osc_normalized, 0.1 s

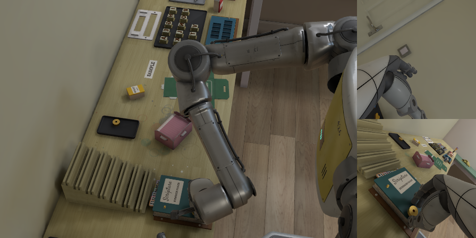R 408 31 56, -1 0 -100, 26 -96 -1, 28, tips 15 29 135, 25 73 136, 7 72 136, -11 44 71. L 486 332 371, 79 -60 12, -61 -79 -2, 104, tips 9 10 133, 25 -112 135, 6 -113 135, -11 -113 131. Base. Camera 360 665 1176, 10 -64 -76, -98 -17 1

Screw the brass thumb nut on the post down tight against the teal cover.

[0.002, -0.002, -0.013, -0.002, 0.003, 0.145, 0.47, 0.000, 0.000, 0.000, 0.000, 0.000, 0.000, 0.000, 0.000, 0.000, 0.000, 0.000, 0.000, 0.000, 0.000, 0.000, 0.000, 0.000, 0.000, -1.00, 0.000, 0.000, 0.000, 0.000, 0.000, 0.000, 0.000, 0.000, 0.000, 0.000, 0.000, 0.000, 0.000, 0.000, 0.000]
